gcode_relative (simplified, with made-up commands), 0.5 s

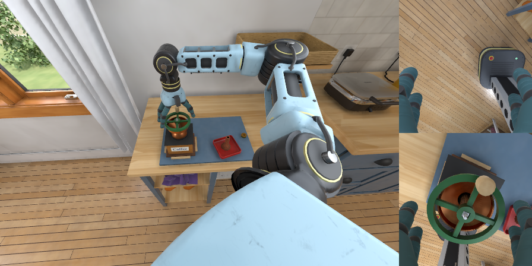R 461 -288 989, 0 0 -100, -31 -95 0, 112, tips 19 -66 131, 19 66 131, -19 66 131, -19 -66 131. L 328 374 1045, 0 0 -100, 0 -100 0, 112, tips 19 66 131, 19 -66 131, -19 -66 131, -19 66 131. Base. Head -46 50. Camera 107 -55 1378, 45 -46 -76, -72 -70 0

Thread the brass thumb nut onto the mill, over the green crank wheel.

T1 G91 G1 X0.1 Y-0.1 Z7.4
